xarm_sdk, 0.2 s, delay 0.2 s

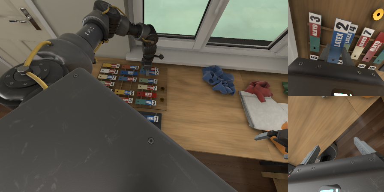R 517 -357 895, 0 0 -100, 0 -100 0, 110. L 566 394 805, 1 0 -100, -83 -55 -1, 37. Head 40 60. Camera 102 43 1460, 38 32 -87, 64 -77 0
right.set_servo_cartesian([517.3, -357.2, 894.7, -180.0, 0.1, -0.1])
right.set_gripper_position(850)
left.set_servo_cartesian([566.0, 393.8, 805.0, -179.6, -0.1, -56.5])
left.set_gripper_position(284)
head.move(39.9, 60.1)

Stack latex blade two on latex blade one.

right.set_servo_cartesian([516.9, -357.3, 894.9, -180.0, 0.1, -0.1])
left.set_servo_cartesian([469.8, 321.6, 819.3, -180.0, 0.0, -56.6])
left.set_gripper_position(215)
head.move(39.8, 60.0)
